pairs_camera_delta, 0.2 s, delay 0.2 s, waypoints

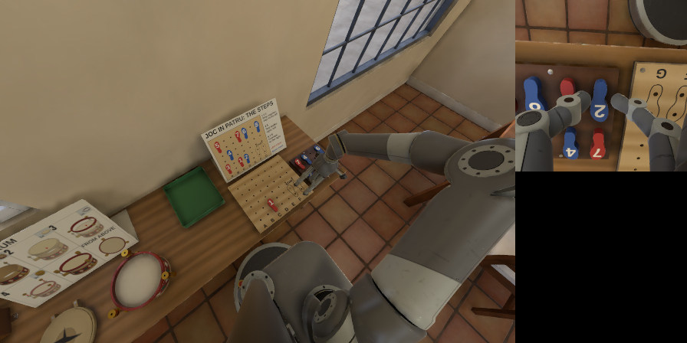R 310 26 908, -2 47 88, -80 52 -29, 26, tips 0 -26 176, 30 119 162, 0 23 178, -30 125 157. Base. Head 56 62. Camera 1685, 0 -46 -89

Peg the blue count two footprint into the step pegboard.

position x=+0 y=+5 z=+9 grip=-1 thumb thumb_x=+0 thumb_y=+0 thumb_z=+0 index index_x=+0 index_y=+2 index_z=-2 middle middle_x=+0 middle_y=+0 middle_z=+0 ring ring_x=+0 ring_y=+1 ring_z=+0 | base forward=+1 left=+0 turn_left=+0.0 | head pan=-0.1 tilt=-0.1
